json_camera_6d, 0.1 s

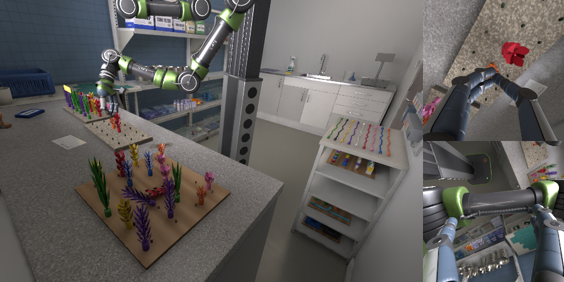R -229 -778 1014, -6 89 45, -91 14 -39, 126, tips 0 -75 146, 12 74 147, -12 74 147. L -458 -123 898, -6 89 45, -18 43 -89, 0, tips 0 6 146, 12 -5 147, -12 -5 147. Base. Camera 1324, 6 -89 -45
{"right": {"position": [-0.229, -0.778, 1.014], "rotation": [0.414, 0.430, -0.802, -0.908, 0.140, -0.394], "gripper": 0.126, "thumb": [0.000, -0.075, 0.146], "index": [0.012, 0.074, 0.147], "middle": [-0.012, 0.074, 0.147]}, "left": {"position": [-0.458, -0.123, 0.898], "rotation": [0.981, 0.135, -0.136, -0.182, 0.429, -0.885], "gripper": 0.000, "thumb": [0.000, 0.006, 0.146], "index": [0.012, -0.005, 0.147], "middle": [-0.012, -0.005, 0.147]}, "base": [0.000, 0.000, 0.000]}

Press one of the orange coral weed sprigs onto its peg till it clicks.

{"right": {"position": [-0.230, -0.778, 1.014], "rotation": [0.414, 0.431, -0.802, -0.908, 0.139, -0.395], "gripper": 0.126, "thumb": [0.000, -0.075, 0.146], "index": [0.012, 0.074, 0.147], "middle": [-0.012, 0.074, 0.147]}, "left": {"position": [-0.458, -0.117, 0.902], "rotation": [0.981, 0.135, -0.136, -0.181, 0.429, -0.885], "gripper": 0.000, "thumb": [0.000, -0.003, 0.142], "index": [0.012, 0.003, 0.144], "middle": [-0.012, 0.002, 0.144]}, "base": [0.000, 0.000, 0.000]}
